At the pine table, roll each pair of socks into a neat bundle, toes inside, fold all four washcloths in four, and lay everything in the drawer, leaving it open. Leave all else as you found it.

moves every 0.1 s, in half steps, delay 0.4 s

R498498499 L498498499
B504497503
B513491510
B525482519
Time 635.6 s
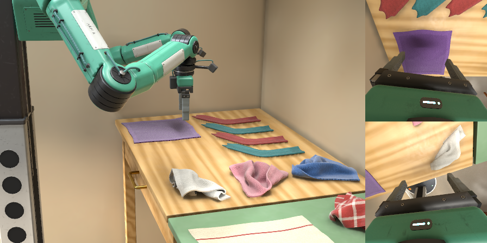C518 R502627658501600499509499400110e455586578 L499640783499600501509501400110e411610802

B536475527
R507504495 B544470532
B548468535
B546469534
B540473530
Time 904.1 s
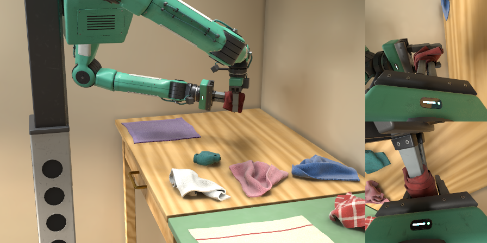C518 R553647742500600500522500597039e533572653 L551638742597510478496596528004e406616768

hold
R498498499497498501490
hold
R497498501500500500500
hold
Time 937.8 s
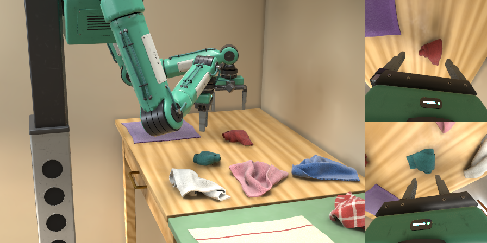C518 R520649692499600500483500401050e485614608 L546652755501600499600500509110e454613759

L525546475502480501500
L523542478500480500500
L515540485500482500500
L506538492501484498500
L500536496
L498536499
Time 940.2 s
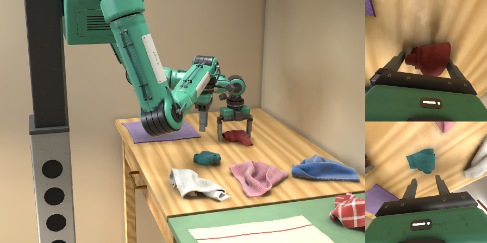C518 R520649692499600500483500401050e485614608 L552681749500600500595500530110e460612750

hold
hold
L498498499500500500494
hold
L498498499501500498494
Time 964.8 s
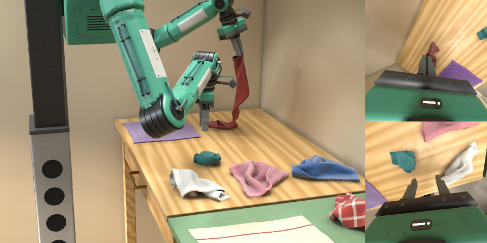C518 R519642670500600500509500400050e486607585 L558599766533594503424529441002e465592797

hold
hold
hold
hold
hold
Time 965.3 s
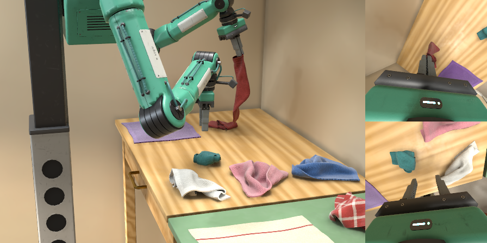C518 R519642670500600500509500400050e486607585 L558599766533594503424529442002e465592797

hold
hold
hold
hold
hold
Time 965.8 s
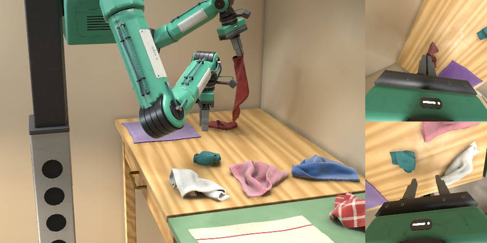C518 R519642670500600500509500400050e486607585 L558599766533594503424529442002e465592797

hold
hold
hold
hold
hold
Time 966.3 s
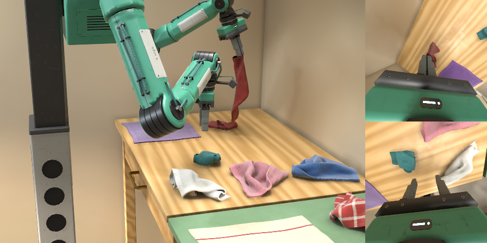C518 R519642670500600500509500400050e486607585 L558599766533594503424529442002e465592797

hold
hold
L513500489503512499500
L526502477506524501500
R498498499 L527506471508530502500
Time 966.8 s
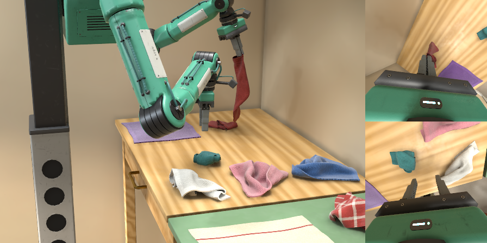C518 R519642670500600500509500400050e486607585 L558599766533594503424529442002e465592797

L522510471508530502500
L513514475509530500500
L508514477509530500500
L504518480508530502500
L499524481506530506500
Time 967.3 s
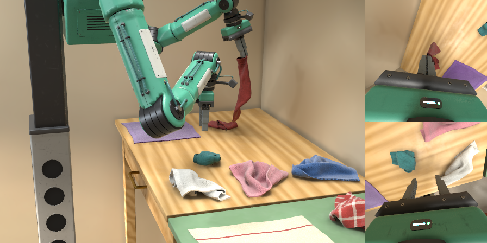C518 R519642670500600500509500400050e486607585 L563601761532595501415530457002e470589796

L487536482507530508500
L472546481506528510500
L459554478505528512500
L455556478505526512500
L456556477503518511500
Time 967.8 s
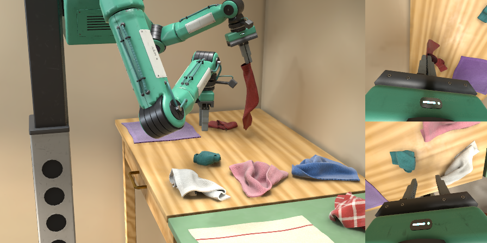C518 R519642670500600500509500400050e486607585 L565607756529596500406529484002e472588796

L460552477501512507500
L460550477502510505500
L458550477502508505500
L456548477502508505500e474522489
L458546477502508505500
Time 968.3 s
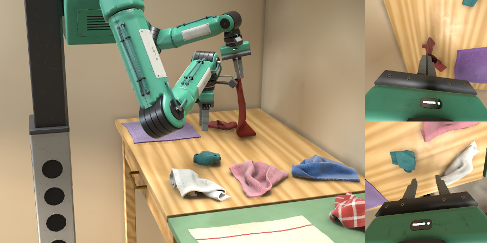C518 R519642670500600500509500400050e486607585 L555622750519598498402519506002e466592797

L456548477502508505500
L455546478501506503500
L454544480499506502500
L452546479499506502500
L451546481501506503500
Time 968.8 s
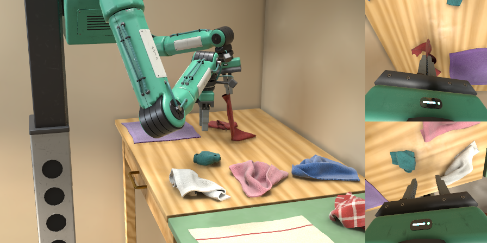C518 R519642670500600500509500400050e486607585 L544635744514599499402514514002e459597795

L451544481501506503500
L450542483500504504500
L449542484
L448544486499502502500
L448544488501502503500
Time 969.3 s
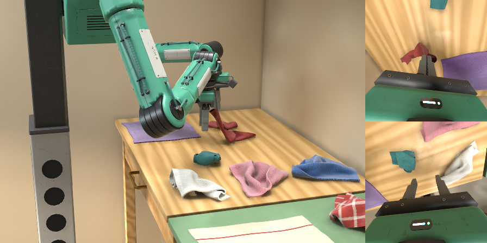C518 R519642670500600500509500400050e486607585 L533647739512599498403512519002e452600795

L448542486501500503500
L447542485
L445540484501500503500
L444536486
L444534486500500504500
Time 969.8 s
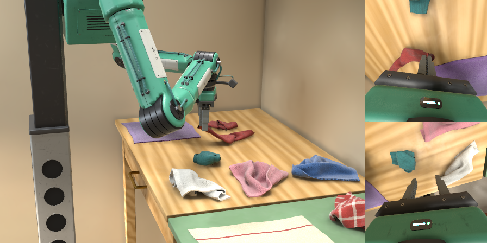C518 R519642670500600500509500400050e486607585 L520659734509600498403509522002e443603794

L441534487501500507500
L440530489501500507500
L438528492502500505500
L436526493502500505500
L439522495502500505500
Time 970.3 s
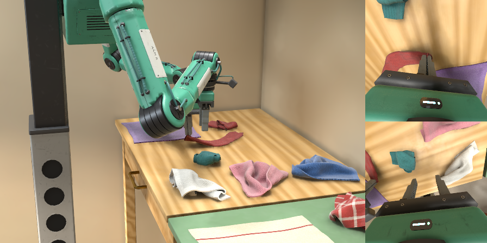C518 R519642670500600500509500400050e486607585 L504671730506600498403506522002e432606793

L461512497
L485504499
hold
hold
hold
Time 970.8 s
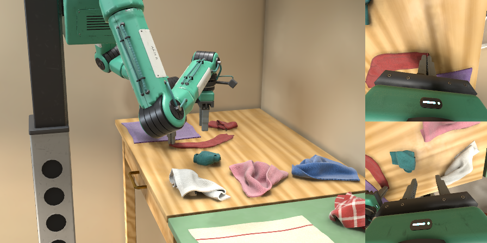C518 R519642670500600500509500400050e486607585 L488678728501600500402501522002e424607794

L498498499500500500510
L498498499500500500506
hold
hold
L498498499500500500507
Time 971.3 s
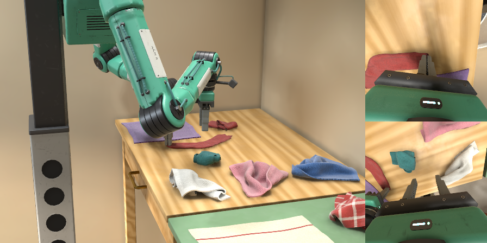C518 R519642670500600500509500400050e486607585 L488679728501600500402501522003e424607794

L497496501e497502496
L499486502500498500506e496502498
L499464502500494500500
L502442505502488501503
L504430509502484501500
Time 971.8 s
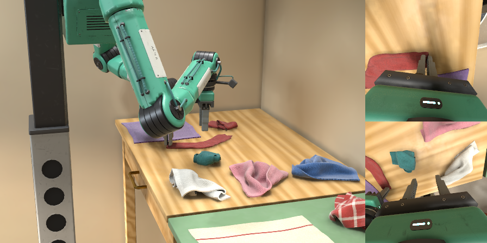C518 R519642670500600500509500400050e486607585 L488679728500600500402500522013e423607794

L510432512502484501503
L521450520504486502500
L534466529504486502500
L547474539504486500500
L558478549506486501505
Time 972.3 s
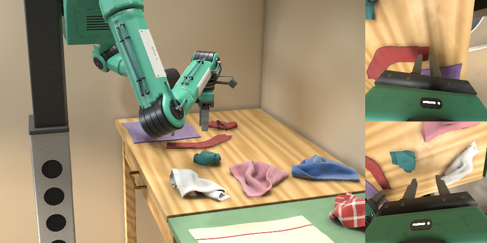C518 R519642670500600500509500400050e486607585 L489666730500600500401500512023e424606795

L568482556506486501500
L576484561504486500503
L579486565504486500500
L580488567506488501500
L576490565507488499500
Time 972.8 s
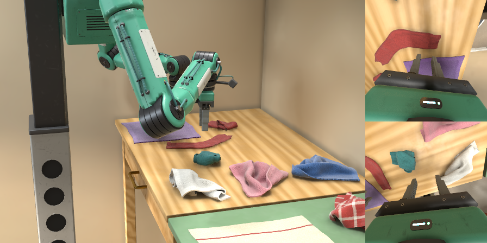C518 R519642670500600500509500400050e486607585 L499658738498600504400498500028e429605797

L574492562505486498504
L569496557503486499500
L564500554503486499500e540492489
L562506553503486499500
L560512552503488499500
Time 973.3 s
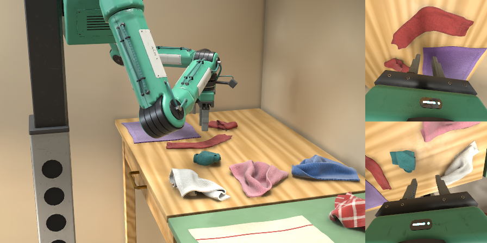C518 R519642670500600500509500400050e486607585 L520655756497600508401498488031e442601799

L560516552503488499500
L558520553503488499503
L558524553501486498500
L558528553501486498500
L558530553503488499500
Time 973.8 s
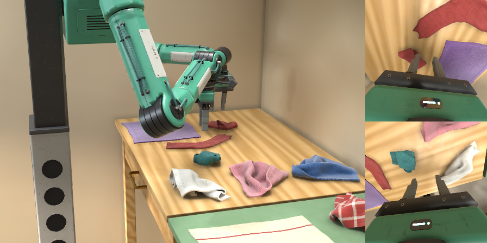C518 R519642670500600500509500400050e486606585 L538656771496599510403498475035e453598798

L551528545504490497500
L529516527502494496500
L507504508501498498500
hold
hold
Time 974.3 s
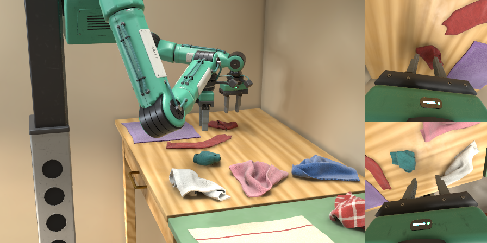C518 R519642670500600500509500400050e486606585 L555664788494599511407498462038e468593792

L496516503501500498497
L494534506501500498494
L493538505
L496532503
L496528503
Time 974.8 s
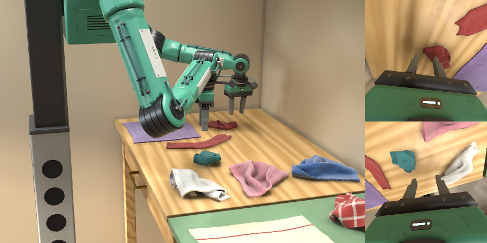C518 R519642670500600500509500400050e486606585 L558666790495599511408500461038e469593791

L497522501
L496518498
L499516497
L498512499
L498508499
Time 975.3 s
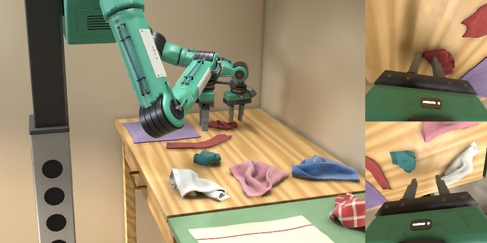C518 R519642670500600500509500400050e486606585 L557676791495599512408500461032e470594789

hold
hold
L497498501
hold
hold
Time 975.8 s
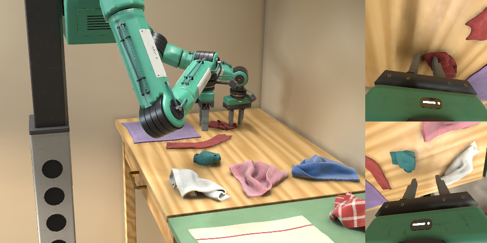C518 R519642670500600500509500400050e486606585 L557679791495599512408500461032e471595787

hold
hold
L498500499
L498502499
L498504499
L498502499500498500494
L497502501
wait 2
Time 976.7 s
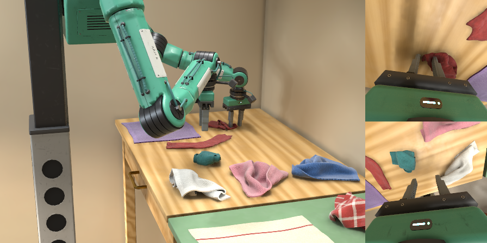C518 R519642670500600500509500400050e486606585 L557680791495599512408500461032e471595787

L498502499501500498495
hold
hold
hold
hold
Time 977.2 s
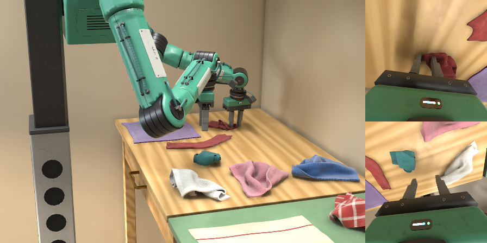C518 R519642670500600500509500400050e486606585 L557680791495599511408500460027e471595786

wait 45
L498504499500502500495
hold
L500502500498500499497
hold
L497502501
hold
L497502501503500499495
